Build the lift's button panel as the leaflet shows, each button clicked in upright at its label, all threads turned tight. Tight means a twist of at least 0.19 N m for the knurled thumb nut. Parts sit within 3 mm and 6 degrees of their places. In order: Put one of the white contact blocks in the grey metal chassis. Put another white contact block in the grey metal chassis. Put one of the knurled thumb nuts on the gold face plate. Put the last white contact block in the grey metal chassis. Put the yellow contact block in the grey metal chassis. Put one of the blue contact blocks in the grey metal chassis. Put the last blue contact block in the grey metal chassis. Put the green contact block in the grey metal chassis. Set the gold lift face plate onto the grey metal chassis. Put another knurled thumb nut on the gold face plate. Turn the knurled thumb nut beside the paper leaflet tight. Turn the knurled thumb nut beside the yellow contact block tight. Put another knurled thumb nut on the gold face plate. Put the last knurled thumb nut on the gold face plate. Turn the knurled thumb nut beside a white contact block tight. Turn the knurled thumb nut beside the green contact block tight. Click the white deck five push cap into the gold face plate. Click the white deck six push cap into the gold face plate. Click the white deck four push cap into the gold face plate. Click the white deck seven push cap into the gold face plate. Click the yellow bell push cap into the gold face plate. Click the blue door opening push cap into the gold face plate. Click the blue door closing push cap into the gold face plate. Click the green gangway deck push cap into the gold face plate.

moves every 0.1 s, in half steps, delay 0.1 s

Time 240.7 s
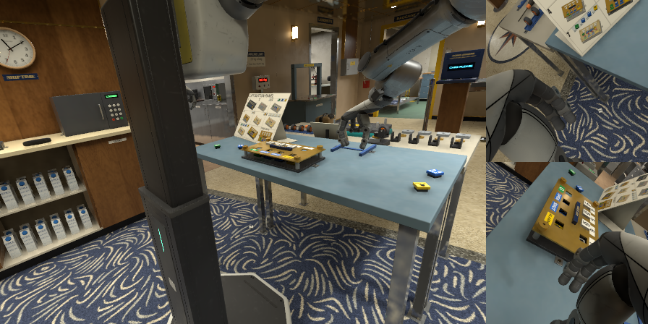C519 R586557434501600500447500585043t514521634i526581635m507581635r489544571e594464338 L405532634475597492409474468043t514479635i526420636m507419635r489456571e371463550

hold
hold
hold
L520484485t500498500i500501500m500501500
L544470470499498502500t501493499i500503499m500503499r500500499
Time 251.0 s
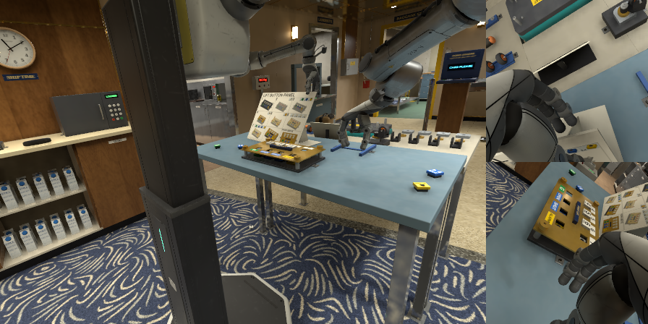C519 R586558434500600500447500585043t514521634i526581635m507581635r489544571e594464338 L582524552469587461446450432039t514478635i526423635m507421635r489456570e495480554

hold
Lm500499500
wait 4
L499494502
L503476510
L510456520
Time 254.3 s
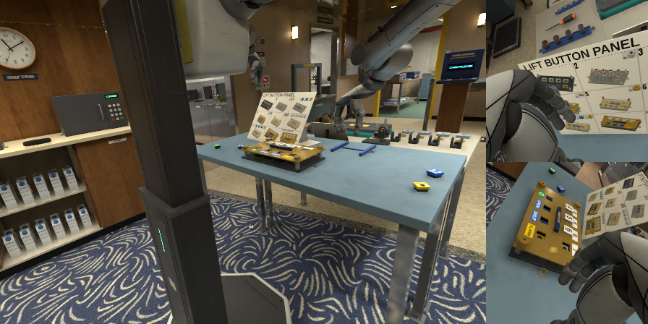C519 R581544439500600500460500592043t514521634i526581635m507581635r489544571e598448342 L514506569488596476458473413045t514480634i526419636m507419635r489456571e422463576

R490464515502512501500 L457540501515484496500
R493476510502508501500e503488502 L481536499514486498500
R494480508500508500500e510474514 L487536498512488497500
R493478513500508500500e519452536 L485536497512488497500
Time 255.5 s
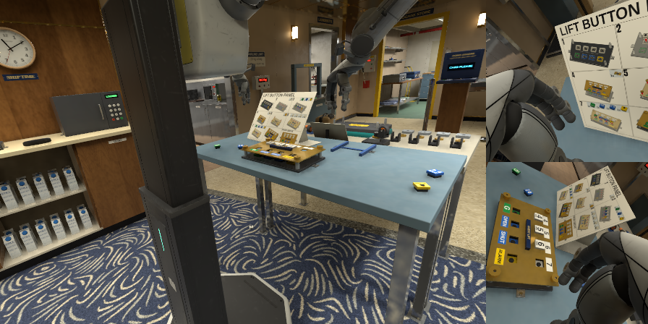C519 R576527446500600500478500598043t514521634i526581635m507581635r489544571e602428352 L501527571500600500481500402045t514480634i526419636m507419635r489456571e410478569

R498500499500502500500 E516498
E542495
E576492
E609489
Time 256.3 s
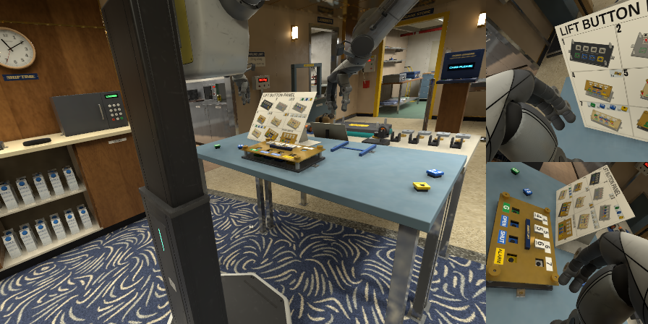C519 R576528446500600500479500598043t514521634i526581635m507581635r489544571e602429352 L501527571500600500481500402045t514480634i526419636m507419635r489456571e410478569

E625487
E594490
E557494
hold
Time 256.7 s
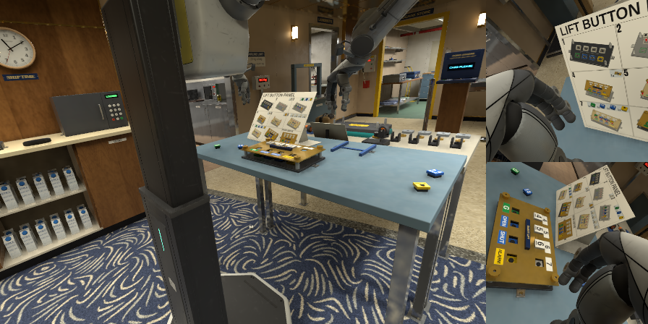C519 R576527446500600500479500598043t514521634i526581635m507581635r489544571e602429352 L501527571500600500481500402045t514480634i526419636m507419635r489456571e410478569

hold
hold
hold
hold
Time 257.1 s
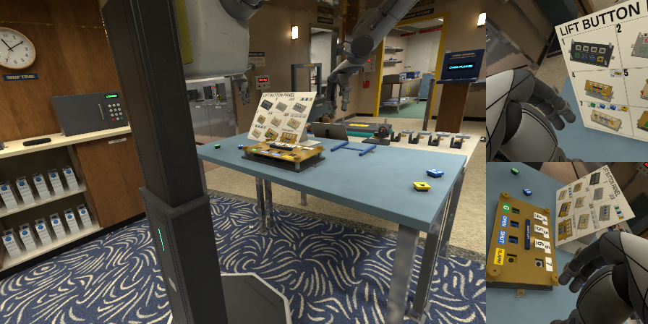C519 R576527446500600500479500598043t514521634i526581635m507581635r489544571e602429352 L501527571500600500481500402045t514480634i526419636m507419635r489456571e410478569

hold
E499500
E485502
E458504
E424508
E391512
E365515
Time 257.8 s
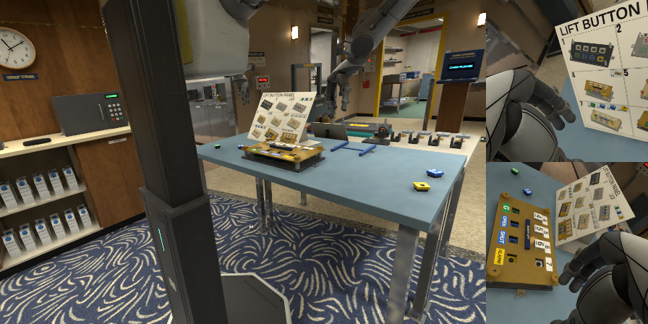C519 R576527446500600500479500598043t514521634i526581635m507581635r489544571e602429352 L501527571500600500481500402045t514480634i526419636m507419635r489456571e410478569

E350516
E346516
E354515
E374514
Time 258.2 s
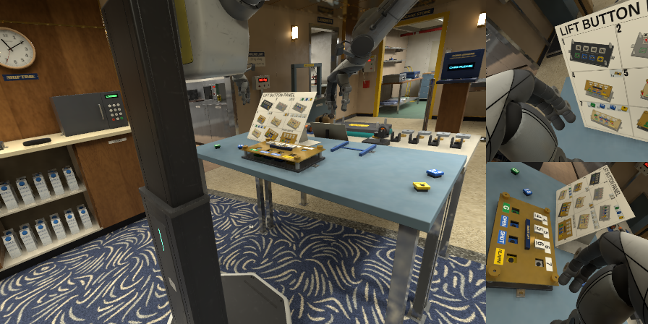C519 R576527446500600500479500598043t514521634i526581635m507581635r489544571e602429352 L501527571500600500481500402045t514480634i526419636m507419635r489456571e410478569

E405510
E442506
hold
hold
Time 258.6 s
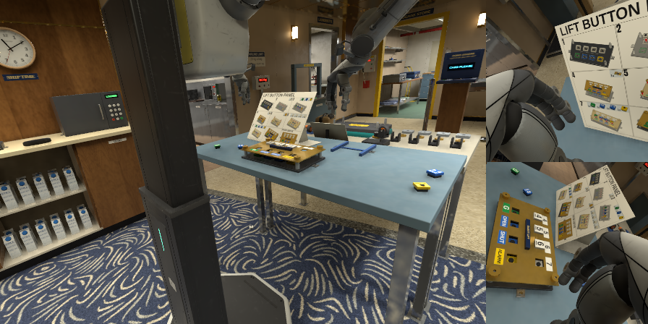C519 R576527446500600500479500598043t514521634i526581635m507581635r489544571e602429352 L501527571500600500481500402045t514480634i526419636m507419635r489456571e410478569

hold
hold
hold
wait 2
B498503499
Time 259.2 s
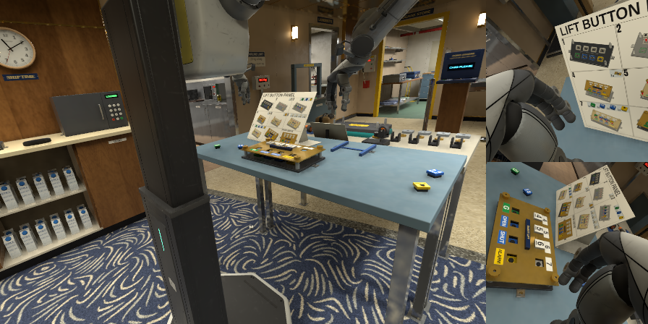C519 R576527446500600500479500598043t514521634i526581635m507581635r489544571e602429352 L501527571500600500481500402045t514480634i526419636m507419635r489456571e410478569

B495509497
B492516494
B488523492
B485529490
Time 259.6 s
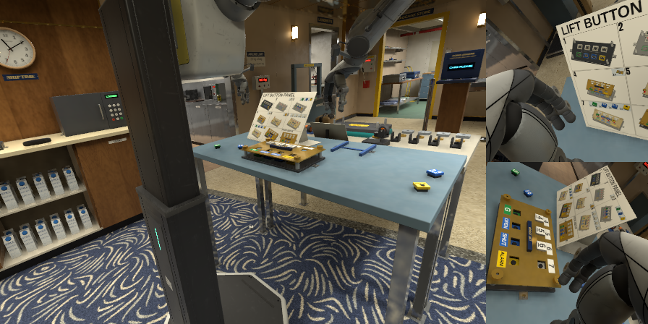C519 R573528446500600500480500598043t514521634i526581635m507581635r489544571e598429352 L499527572499600500480500402045t514480634i526419636m507419635r489456571e408478571

B481536488
B479542485
B476547483
B474551482
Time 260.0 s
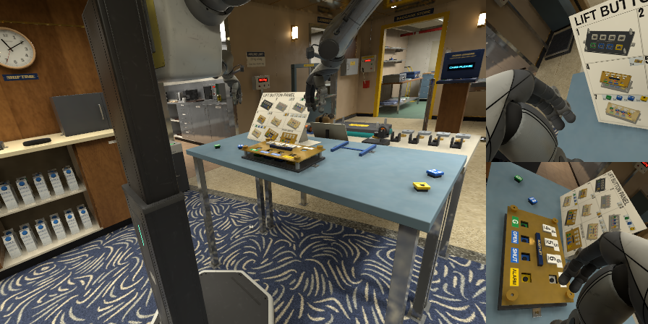C519 R557527449500600500484500599043t514521634i526581635m507581635r489544571e581429353 L488527577500600500477500403045t514480634i526419636m507419635r489456571e398477579

B471556481
B469560480
B468563478
B467565478
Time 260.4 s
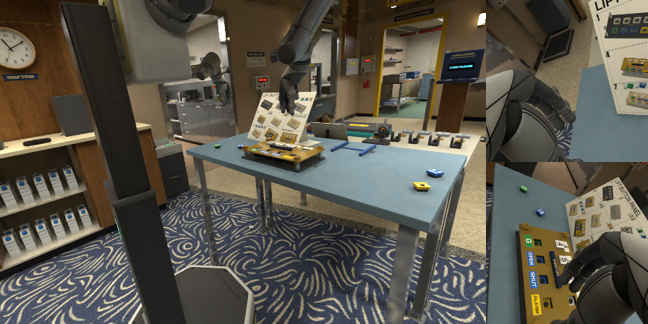C519 R530527454500600500490500600043t514521634i526581635m507581635r489544571e545429357 L470527586500600500471500404045t514480634i526419636m507419635r489456571e379478595

B466567477
B466568477
B466569476
B466568476
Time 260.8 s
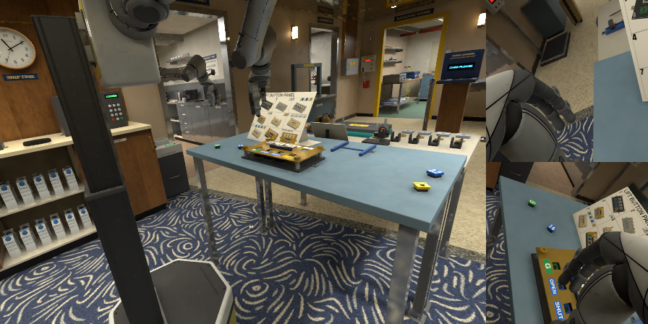C519 R506527460500600500496500600043t514521634i526581635m507581635r489544571e520429361 L454527596500600500465500406045t514480634i526419636m507419635r489456571e366478607

B466566477
B467565478
B468562479
B471558480
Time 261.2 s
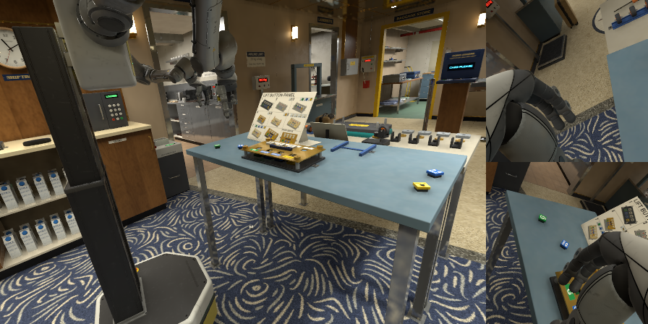C519 R477527469500600500503500600043t514521634i526581635m507581635r489544571e480429371 L434527609500600500458500409045t514480634i526419636m507419635r489456571e346478629

B472555481
B474551482
B476545484
B480539486
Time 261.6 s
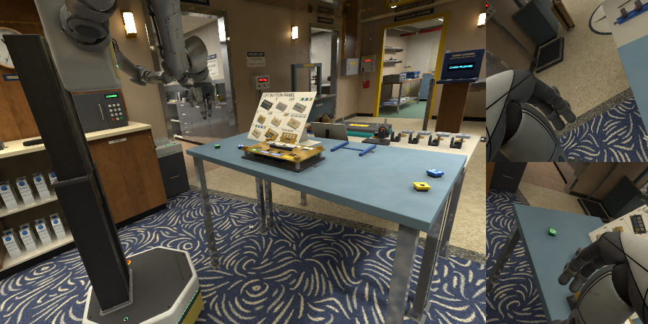C519 R459527477500600500508500600043t514521634i526581635m507581635r489544571e460429378 L423527618500600500454500411045t514480634i526419636m507419635r489456571e337478640

B483534488
B486528490
B489521493
B492514495
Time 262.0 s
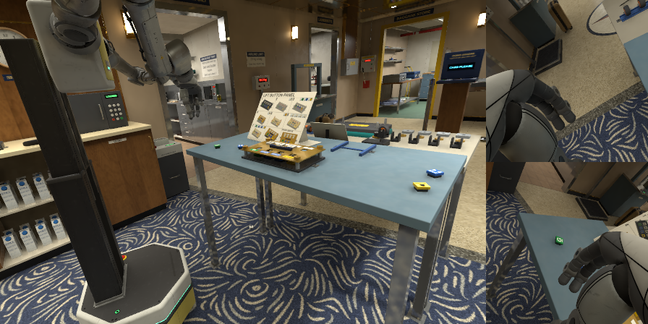C519 R446527483500600500512500599043t514521634i526581635m507581635r489544571e441429384 L415527625500600500451500413045t514480634i526419636m507419635r489456571e328478652

B496508497
B498504498
B498507494
B497515488
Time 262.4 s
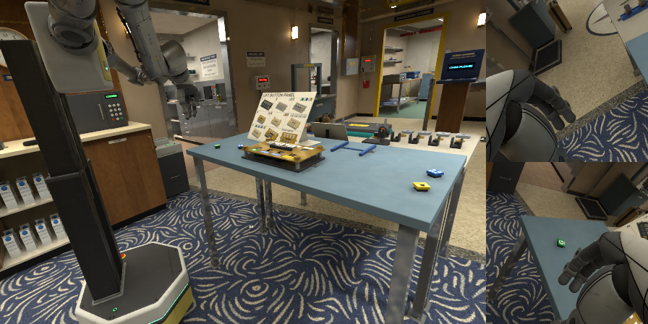C519 R444527483500600500512500599043t514521634i526581635m507581635r489544571e438429385 L414527625500600500450500413045t514480634i526419636m507419635r489456571e327478653

B495523481
B493531475
B491538469
B490545463
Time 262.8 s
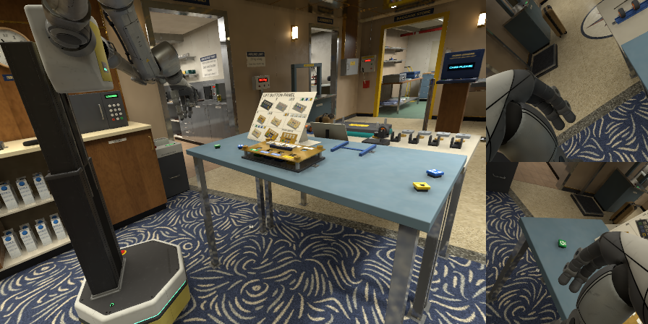C519 R436527485500600500519500598043t514521634i526581635m507581635r489544571e422429388 L415527629500600500444500417045t514480634i526419636m507419635r489456571e331477664

B490551459
B489557454
B488561450
B487565446
